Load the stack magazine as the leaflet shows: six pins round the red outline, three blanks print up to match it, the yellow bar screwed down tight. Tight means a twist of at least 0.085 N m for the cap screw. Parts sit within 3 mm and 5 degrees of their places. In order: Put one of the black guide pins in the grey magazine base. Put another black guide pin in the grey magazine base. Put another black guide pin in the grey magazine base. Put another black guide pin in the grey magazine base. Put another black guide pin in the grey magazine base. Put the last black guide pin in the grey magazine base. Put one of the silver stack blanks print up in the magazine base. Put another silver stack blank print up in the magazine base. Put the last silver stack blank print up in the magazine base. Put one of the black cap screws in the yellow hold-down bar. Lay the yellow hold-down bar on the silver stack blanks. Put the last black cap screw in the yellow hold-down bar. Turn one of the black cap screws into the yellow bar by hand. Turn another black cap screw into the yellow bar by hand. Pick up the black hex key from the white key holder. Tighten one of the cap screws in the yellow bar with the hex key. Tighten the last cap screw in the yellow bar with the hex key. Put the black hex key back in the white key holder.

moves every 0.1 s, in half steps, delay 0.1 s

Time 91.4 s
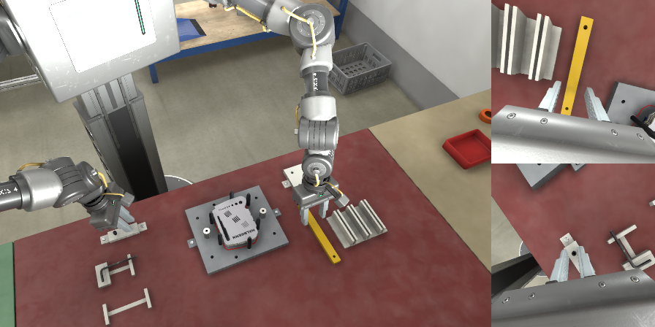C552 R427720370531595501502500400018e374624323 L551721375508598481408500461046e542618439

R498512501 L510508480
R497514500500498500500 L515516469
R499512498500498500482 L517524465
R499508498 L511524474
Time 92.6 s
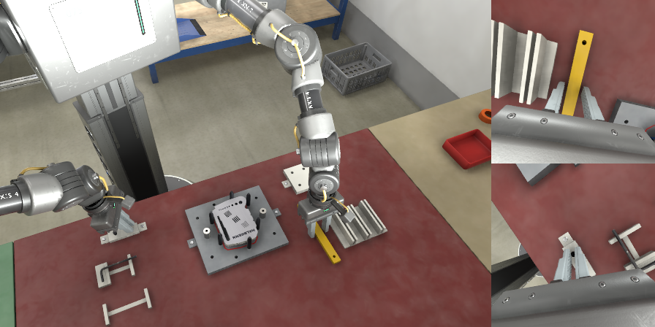C552 R426723370531595501503501400008e373626323 L555728368508598481408500461026e535625432

hold
hold
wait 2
L500482500
L500460500
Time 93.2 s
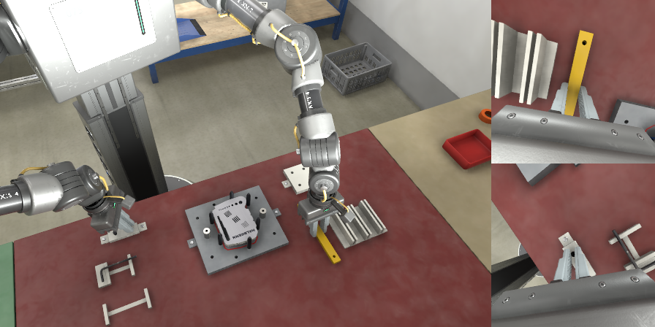C552 R427723370531595501503501400008e373626323 L555727368508598481408500461021e535625432

L500426500
L494404502500502500500
L480406503501514502500
L458430504504528502500
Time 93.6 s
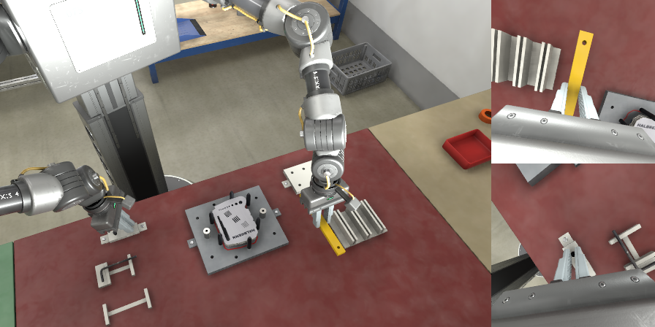C552 R427723370531595501503501400008e373626323 L554711368508598481407500463021e539615435

L441462504507544500500
L428484504507558500500
L424496504507564500500
L420500507506564501500e494492492
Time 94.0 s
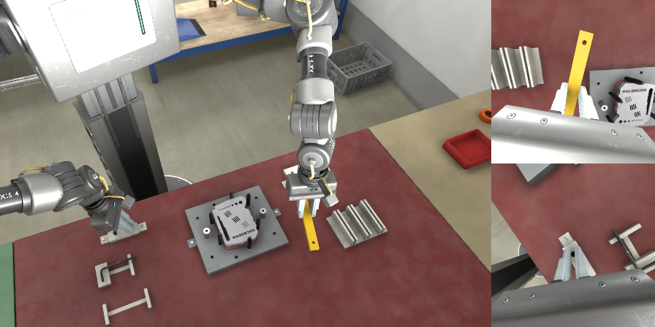C552 R427723370531595501503501400008e373626323 L539704369501599484400501503021e539604434

L419502508504564502500
L419502508502564503500
L419500505501564504500
L419500505500564503500
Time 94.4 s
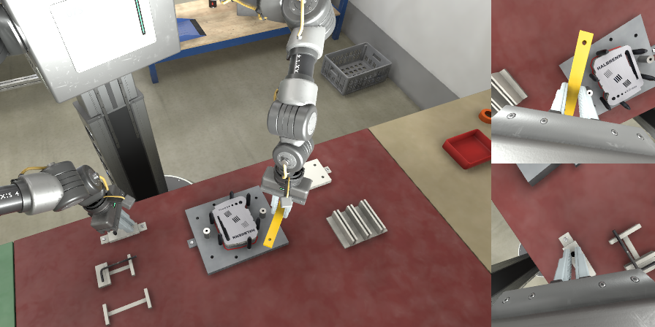C552 R427723370531595501503500400008e373626323 L522705370492599487413499549021e536602431

L419500505498564504500
L419500508498564504500
L422502508496564505500e482504483
L428508506495560506500e488512487
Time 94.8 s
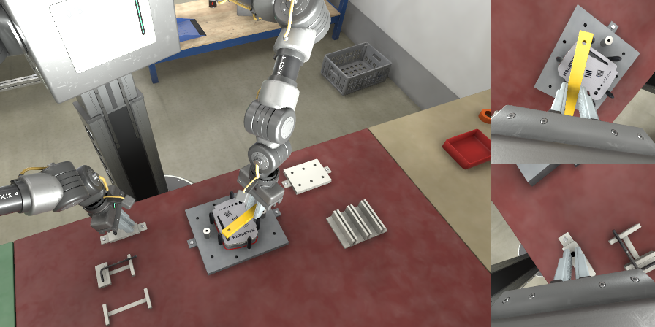C552 R427723370531595501503501400008e373626323 L507705371486599491440499580021e533600428

L449526505496540505500
L472542503498520501500
L490544500498508501500
L497534500
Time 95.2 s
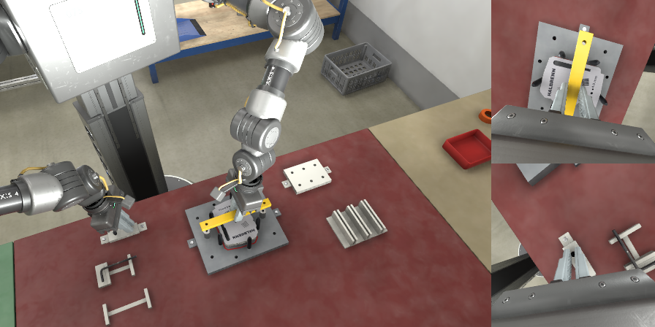C552 R426723370531595501503500400008e373626323 L497711372481598493463499593021e530605425

L500516500
hold
hold
hold
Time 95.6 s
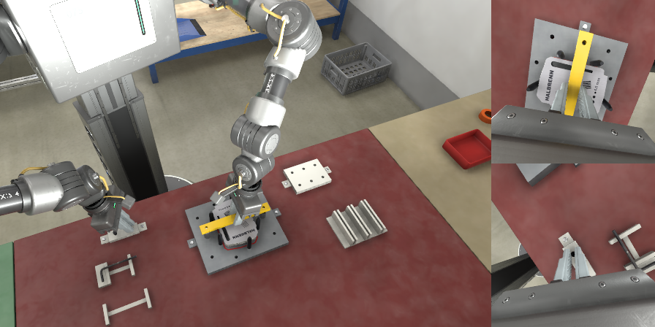C552 R427723370531595501503500400008e373626323 L497715372481598492464500593021e529608424

L500502500
L500506500
L501506502
L501506502
L500506500
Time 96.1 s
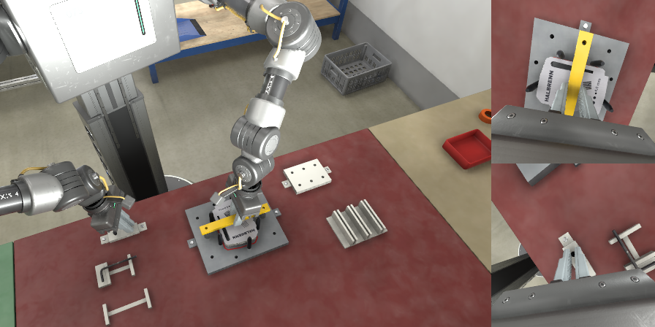C552 R427723370531595501503501400008e373626323 L497716372480598492464500593021e529609424

L500506500
hold
hold
L498502501500500500510
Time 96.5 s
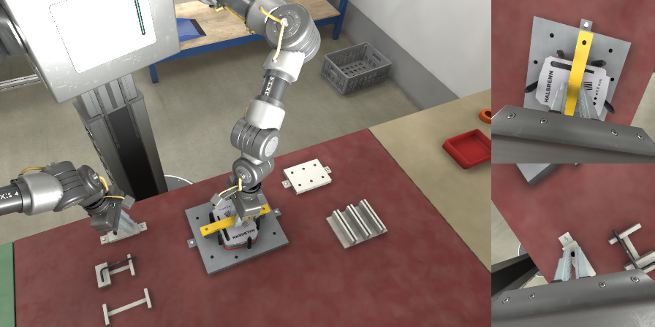C552 R426723370531595501503500400008e373626323 L497717372481598492464500593021e529610424

hold
hold
L500500500
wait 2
L501490502
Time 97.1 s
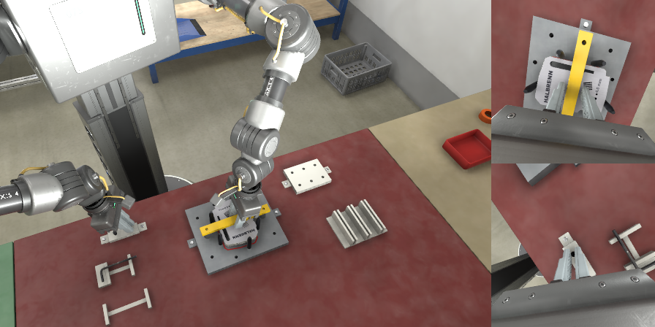C552 R426723370531595501503501400008e373626323 L497717372481598493464500593031e529610424

L501474502
L505456504503490500487
L515448506506476501500
L523454510508456501500
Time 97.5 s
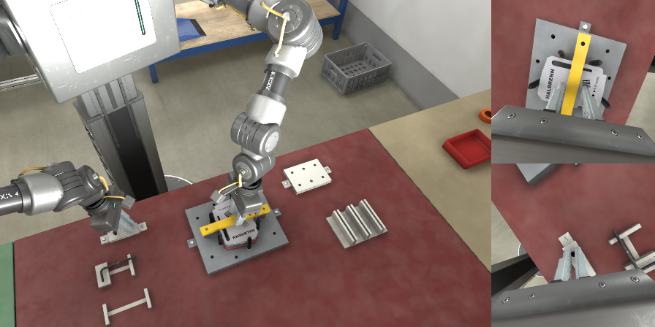C552 R427723370531595501503501400008e373626323 L498712373481598493461499592031e530606425

L524470512514436502500
L527484513517422502500
L528492514517418502500
L532494516516416501500
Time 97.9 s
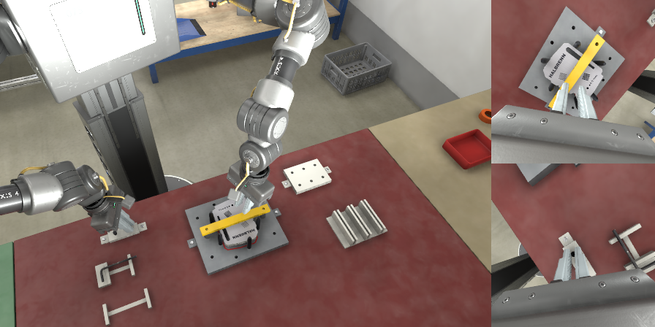C552 R427723370531595501503500400008e373626323 L503705375483598494426491567018e534604429

L533494518514416502500
L533494518513416500500
L533494518513418500500
R500492500 L532494516513418500500e516504518
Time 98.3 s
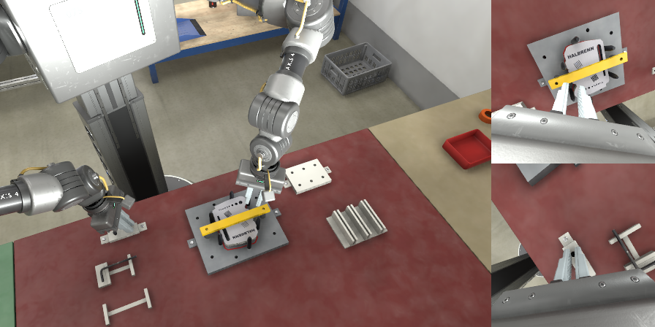C552 R427723370531595501503500400008e373626323 L509703378485599494402486510018e539607434

R500476500 L532494516514418502500
R503448500 L532494516513418500500
R511418502 L533494518512416499500
R541412505e566408501 L535494517512416499500
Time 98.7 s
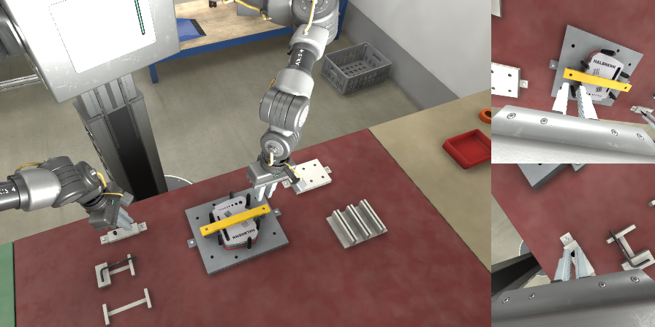C552 R427718370531595501503501400008e374622323 L516702382488599495414487451018e542608438

R582430509e604416512 L536494518510416500500
R613458511e619444526 L535494517510416500500
R631482512e616472536 L535494517510416500500e512504516
R634496513 L532496516509416498500e510490513
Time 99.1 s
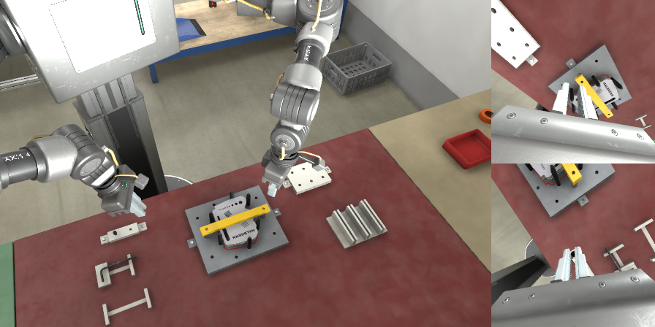C552 R445703372530595501503500400008e398605327 L525700386491600497467494406018e546611444

R631498512499500498500 L532492516509416498500e511486512
R630500513 L530492517507418500500e512484516
R631500515 L530494517506418498500e511486514
R635498514 L533492518506416498500e512490516
